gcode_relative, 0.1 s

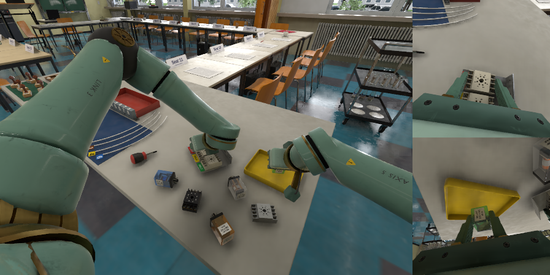R 619 161 56, 46 38 -80, -61 79 2, 34. L 551 424 33, 28 67 -69, 92 -40 -2, 59. Camera 190 60 453, 58 54 -61, 68 -73 0

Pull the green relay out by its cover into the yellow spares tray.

T1 G91 G1 X0.4 Y0.0 Z-3.0 A0.0 B0.0 C0.0 S24.7
T2 G91 G1 X0.4 Y0.2 Z-1.3 A0.0 B0.0 C0.0 S49.3
